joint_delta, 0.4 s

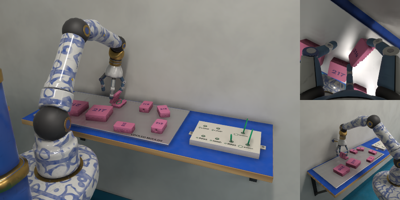R joints -13 37 -13 78 21 66 84, 594 100 67, -1 20 -98, 2 -98 -20, 87, tips 0 -44 146, 48 26 146, -49 26 146. Torso joints 424. Base. Camera -530 -577 584, 85 35 -40, 38 -92 0

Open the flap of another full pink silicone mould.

R463506484492468498540485t500500500i495499500m504499500 B500500500
